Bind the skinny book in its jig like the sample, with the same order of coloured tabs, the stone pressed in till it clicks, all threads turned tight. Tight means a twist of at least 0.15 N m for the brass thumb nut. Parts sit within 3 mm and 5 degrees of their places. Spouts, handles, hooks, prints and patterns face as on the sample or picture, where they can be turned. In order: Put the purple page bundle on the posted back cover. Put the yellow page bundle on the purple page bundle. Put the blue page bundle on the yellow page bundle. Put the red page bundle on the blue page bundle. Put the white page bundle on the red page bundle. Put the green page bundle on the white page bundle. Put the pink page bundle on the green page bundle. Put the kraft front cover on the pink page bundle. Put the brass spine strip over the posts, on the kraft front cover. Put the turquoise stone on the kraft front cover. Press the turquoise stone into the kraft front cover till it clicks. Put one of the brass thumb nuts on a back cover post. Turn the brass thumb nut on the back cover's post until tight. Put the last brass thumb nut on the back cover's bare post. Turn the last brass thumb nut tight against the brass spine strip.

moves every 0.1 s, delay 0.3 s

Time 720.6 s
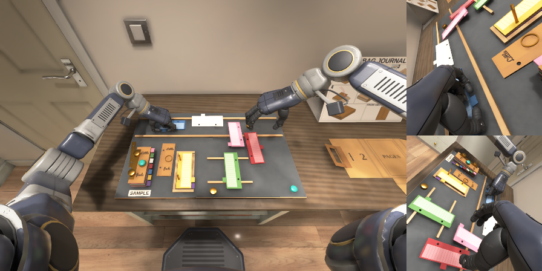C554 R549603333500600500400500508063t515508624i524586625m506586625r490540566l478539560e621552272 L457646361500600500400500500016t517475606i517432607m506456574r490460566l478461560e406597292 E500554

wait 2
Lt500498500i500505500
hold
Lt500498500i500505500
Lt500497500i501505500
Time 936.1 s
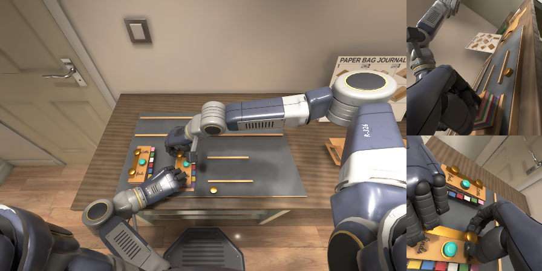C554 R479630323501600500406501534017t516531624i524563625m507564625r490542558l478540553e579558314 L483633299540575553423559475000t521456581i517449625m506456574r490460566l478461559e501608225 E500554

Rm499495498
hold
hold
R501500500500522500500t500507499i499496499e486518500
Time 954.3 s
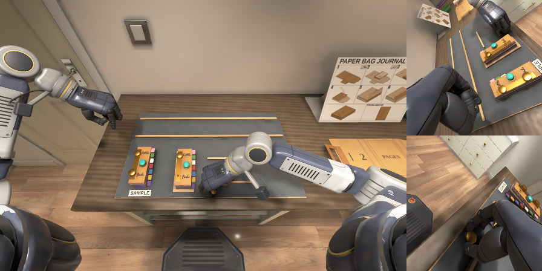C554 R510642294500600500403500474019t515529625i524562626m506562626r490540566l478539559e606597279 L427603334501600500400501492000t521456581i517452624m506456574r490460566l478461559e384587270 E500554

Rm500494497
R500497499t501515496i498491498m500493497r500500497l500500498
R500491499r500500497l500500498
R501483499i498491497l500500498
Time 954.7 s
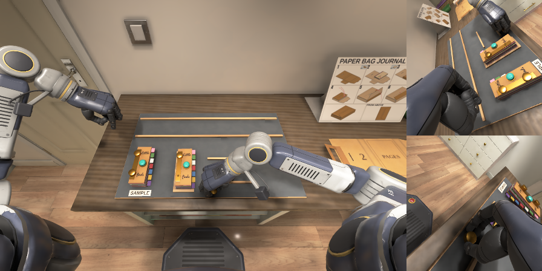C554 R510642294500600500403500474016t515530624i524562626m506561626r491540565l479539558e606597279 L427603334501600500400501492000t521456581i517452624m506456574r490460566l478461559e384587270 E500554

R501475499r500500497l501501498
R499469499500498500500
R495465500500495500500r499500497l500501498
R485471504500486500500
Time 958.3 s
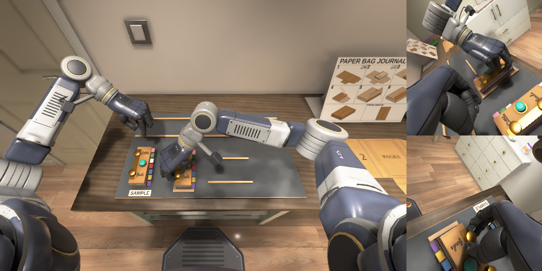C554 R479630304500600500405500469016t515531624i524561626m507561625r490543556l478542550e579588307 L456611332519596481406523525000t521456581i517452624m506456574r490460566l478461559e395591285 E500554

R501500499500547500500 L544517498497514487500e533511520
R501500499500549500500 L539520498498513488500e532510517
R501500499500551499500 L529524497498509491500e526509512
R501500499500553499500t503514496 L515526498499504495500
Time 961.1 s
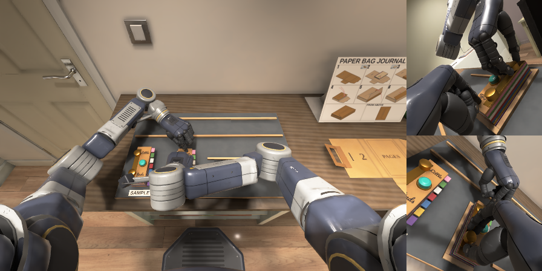C554 R479631304500600500500500600026t515526624i524567626m507566626r490542556l478542551e549604302 L484633330536586464429550550000t521456581i517452625m506456574r490460566l478461559e417601296 E500554

R500495499500469500500r500501503l500500502e532490508
R501493499500454500500r500500502e550484509
R502493499500448500500r500500502e557482505
R502495499500447501500l500500502e555481500
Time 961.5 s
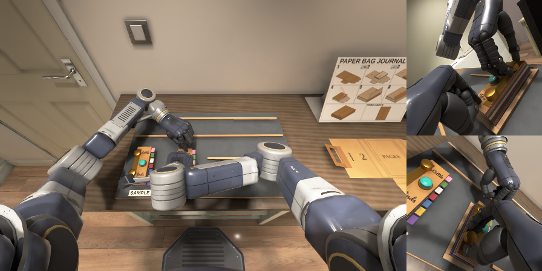C554 R479630304500600500494500600027t515526624i524568626m507568626r490540563l478540556e550604303 L484633330536586464429550549000t521456581i517452625m506456574r490460566l478461559e417601296 E500554

R501498499500448501500e548479498
R500499499500450501500
R500499500500453501500l501499501
R500499500499455501500
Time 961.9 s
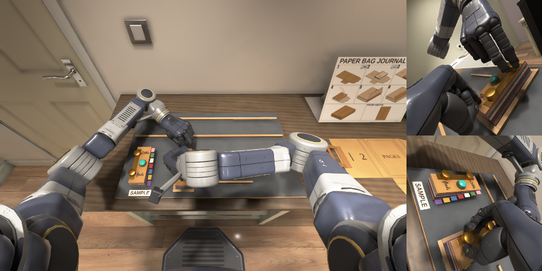C554 R479628304501600500422501563027t515526624i524568626m507568626r490541565l478540559e576594305 L484633330536586464429550549000t521456581i517453624m506456574r490460566l478461559e416601296 E500554

R500498501499456501500
R500498501500456501500 Li500501500
R500499500500453501500
R500500499500450500500
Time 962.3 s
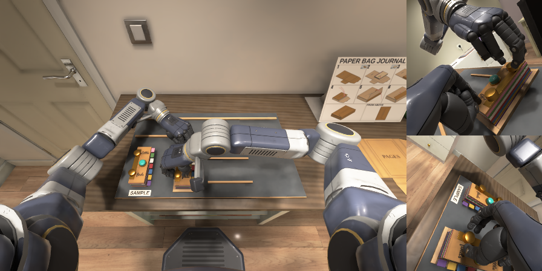C554 R479628304501600500400501506027t515526624i524568626m507568626r490541566l479539560e582587306 L484633330536586464429550550000t521456581i517453624m506456574r490460566l478461559e416601296 E500554

R500500499500448500500
R500500499500447500500e453489514
R500501499500446500500
R500502499500446500500e448484508
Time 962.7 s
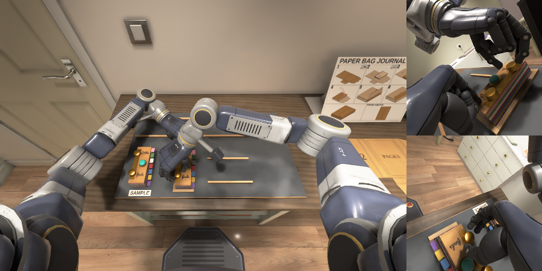C554 R479628304500600500419501441027t515526624i524568626m507568626r490540566l479539560e573585310 L484633330536586464429550550000t521456580i517453624m506456574r490460566l478461559e416601296 E500554

R500503499500447500500
R500504500501447500500e451482500
R501504499500459500500e464478500 L501502499
R501501499500480500500 Li500501500
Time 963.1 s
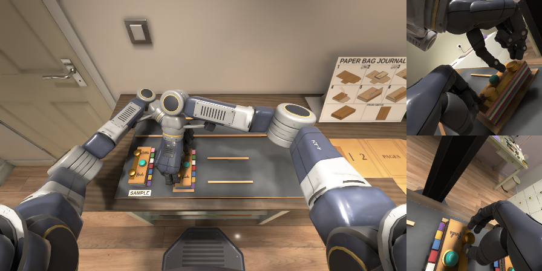C554 R479628304500600500487500401027t515526624i524568626m507568626r490540566l479539560e553579315 L484633330536586464429550550000t521456580i517453624m506456574r490460566l478461559e417601296 E500554

R501500500 Li499500500
Li500501500
hold
hold
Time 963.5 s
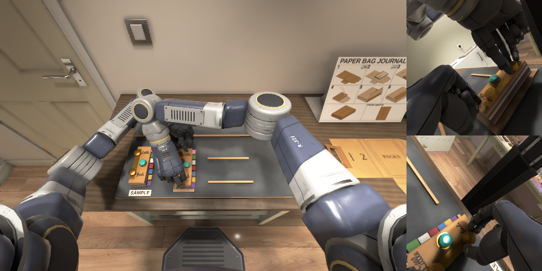C554 R479629304500600500543500410027t515526624i524568626m507568626r490540566l479539560e538572315 L484633330536586464429550549000t521456580i517452625m506456574r490460566l478461559e417601296 E500554

Rt500504500i500494500m500495500
Rt500505500i500493500m500494500 Li500501500
Rm500494499
Rt500502500i499497499m500499499
Rt500504499i499497499m499498499l500500499
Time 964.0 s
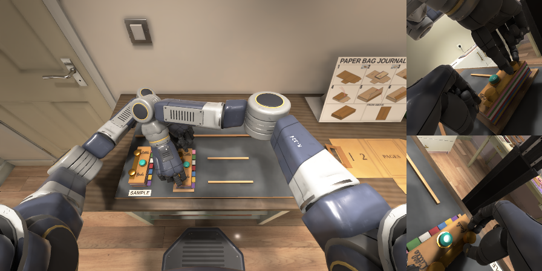C554 R479630304500600500543500410025t515527624i524567626m507567626r490540566l479539560e538572315 L484633330536586464429550549000t521456581i517452625m506456574r490460566l478461559e417601296 E500554

Rt501508497i499495498m499496498r500500498l500500498
R501500499500504500500t501509497m500495498r500500497l501500497
R501500499500522500500t500507498m500496499
R501500499500542500500m500497499r500500497l501500497e538509503
R502500499500551501500r500500497
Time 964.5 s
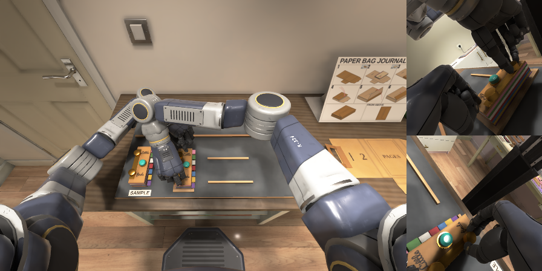C554 R479630304500600500542500409017t515530624i524561625m506563625r490540564l479539558e538572315 L484633330536586464429550549000t521456581i517452624m506456574r490460566l478461559e417601296 E500554

R502500499500553501500i499497499l500500498e553514497
R501500500500553500500t502508498i499497499m500496499r499500497l500500498
R501500500500553500500t502509498i499496499l500500498e550507491
R501500500500553500500t502510497m500495498r500501497l500501498
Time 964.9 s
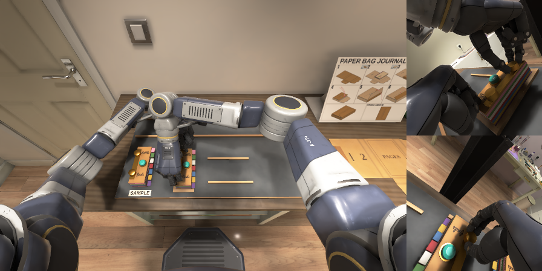C554 R479630304500600500482500402017t514530624i524560625m506563625r491540561l480539555e557578315 L484633330536586464429550549000t521456581i517453624m506456574r490460566l478461559e417601296 E500554

R501500499500552500500i499494499r500501498e541498489
R501500499500547501500i499494498m500494498l500501499
R501500499500542501500r499501499l500501499
R501500499500540500500e512500495 Li500499500
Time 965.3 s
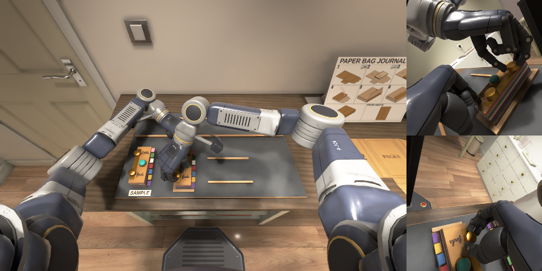C554 R479630304500600500423501436016t515531624i524561625m506563625r490540558l479539553e573580312 L484633330536586464429550549000t521456581i517453624m506456574r490460566l478461559e417601296 E500554

R501500499500539499500
R501501499500539499500t502509498r500501499l500501499
R501501499500542500500 Li500498501
R501500499500546500500 Li500499500
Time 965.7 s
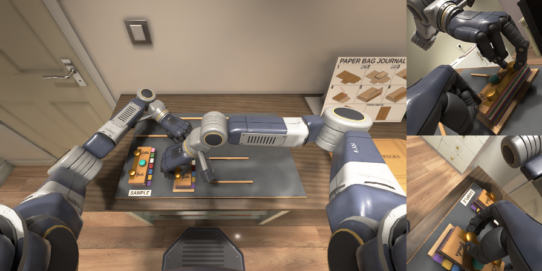C554 R479630304500600500400500496016t515531623i524561625m507563625r490541557l478541552e583578309 L484633330536586464429550549000t521456580i517453624m506456574r490460566l478461559e417601296 E500554

R501500499500549500500 Li499498501
R501500500500552499500e451525502
R501500500500553499500
R501501499500554499500e439519496
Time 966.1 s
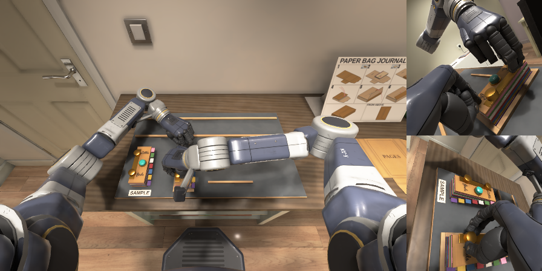C554 R479630304499600500422500563016t515531624i524561625m507563625r490542556l478542551e574589308 L484633330536586464429550549000t521456580i518453624m506456574r490460566l478461559e417601296 E500554

R501501499500544499500
R501500498500523498500
hold
hold
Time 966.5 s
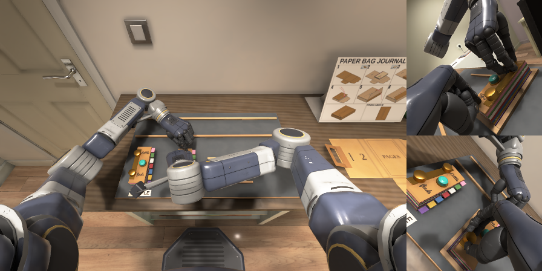C554 R479630304498600500480500598016t515530624i524561625m507562625r490542556l478542551e556596308 L484633330536586464429550549000t521456581i517452625m506456574r490460566l478461559e417601296 E500554

hold
Rt501505499i499497500m500497499 L501503499
R501500499500496500500t500501500i500499500m500499500
R501498499500478500500t500498500i500501500m500501500
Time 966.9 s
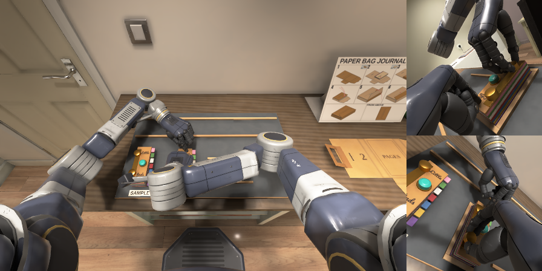C554 R479630304500600500500500600016t515531624i524561625m507562625r490542556l478542551e549598306 L484633330536586464429550549000t521456581i517452625m506456574r490460566l478461559e417601296 E500554

R502496499500458500500t500497500i500502499m500503500e546484508 Li500500499
R502494499500449500500t500497500i500503500m500503500e558478507
R502494499500447501500e558476501 L502503498
R501497499500447501500i500502500m500502500e553475497 Li500498500
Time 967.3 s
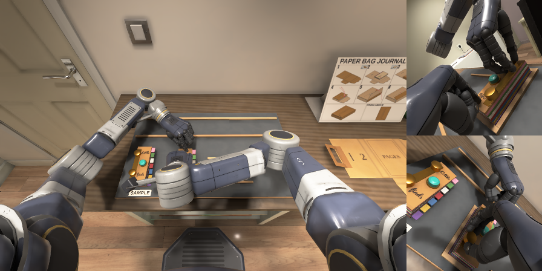C554 R479630304500600500477500597019t515529624i524562626m507564626r490542556l478542551e553597307 L484633330536586464429550549000t521456581i517451625m506456574r490460566l478461559e417601296 E500554

R501499500500448500500i500503500r500498503l500499501e542466500
R501499500500453501500r500498506l501498505e528461503
R500499500499459501500r500499505l500499504e514453508 Li499497501
R500499501499462501500r500500503l501498504e501455509 Li499496501
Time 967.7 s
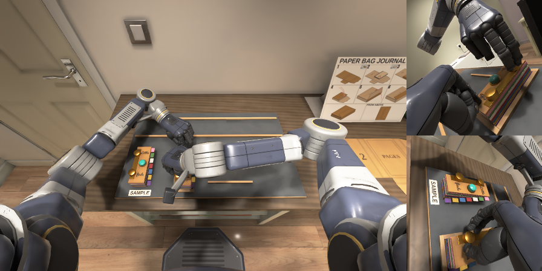C554 R479629304501600500415501553024t515527624i524565625m507567626r490542556l478542551e575587309 L484633330536586464429550549000t521456580i517453624m506456574r490460566l478461559e416601296 E500554

R499498502500464501500r500500502l501498503
R499498501500465501500r500500502l501499503e492502503
R500499499499463500500r500500502e486511504 Li499496501
R501500500500456500500r500500502e474511507 Li499495501
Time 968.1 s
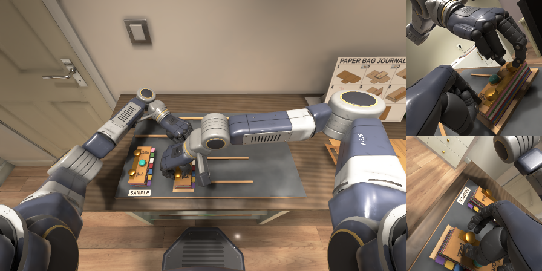C554 R479628304501600501401501487026t515527624i524567626m507567626r490540562l479539556e582567312 L484633330536586464429550549000t521456580i517452625m506456574r490460566l478461559e417601296 E500554

R500500499500449500500r500500502l500500501
R499499499500447500500r500500502l500500501e455507509 Li499494501
R500500499500447500500
R501502499500446500500e448496505 Li499494501
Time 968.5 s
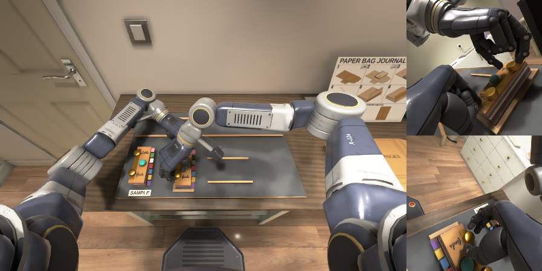C554 R479628305500600500422501438026t515527624i524567626m507567626r490540564l479539558e575570314 L484633330536586464429550549000t521456580i517452624m506456574r490460566l478461559e416601296 E500554

R501504499500446500500 Li499494501
R500504499501447500500e448491498 Li499494501
R501504499501454500500e457491496 Li499493501
R501502500500473500500e474492497
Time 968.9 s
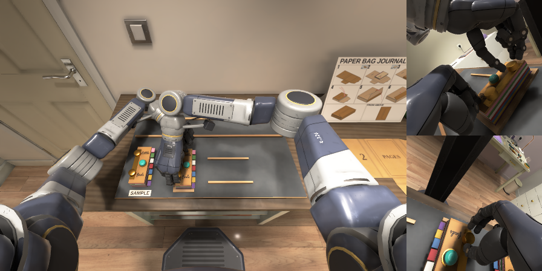C554 R479629304500600500490500400026t515527624i524567626m507567626r490540566l479539559e555572317 L484633330536586464429550549000t521456581i517451625m506456574r490460566l478461559e417601296 E500554

hold
hold
hold
hold
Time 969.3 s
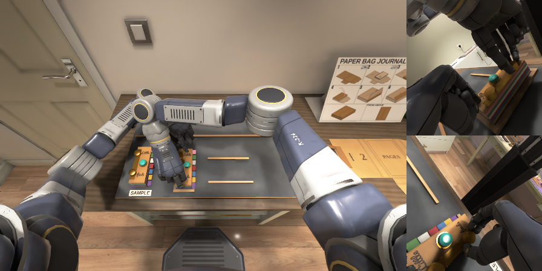C554 R479630304500600499543500410026t515527624i524567626m507567626r490540566l479539559e538569316 L484633330536586464429550549000t521456581i517450625m506456574r490460566l478461559e417601296 E500554

Rt500501500i500497500m500498500
Rt500504500i500494500m500494500
Ri500494500 Li499493501
Rt500504501m500496500
Rt500501500
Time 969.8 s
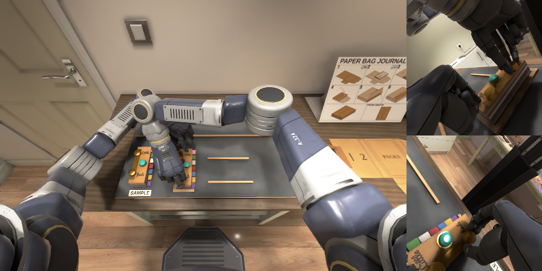C554 R479630304500600500542500409024t515527624i524566626m507566626r490540566l479539559e538568316 L484633330536586464429550549000t521456581i517450625m506456574r490460566l478461559e417601296 E500554

Rt500505498i499496498m499497498r500500499
Rt501510497i499494498m499495498r500500497l501501498
R502500499501516500500t501511497m499495498 Li498493501
R502500499501537500500t501511497i499493498m500495498r500500497l501501497
R502500500500550500500m500495498r500500497e546511503 Li498493501
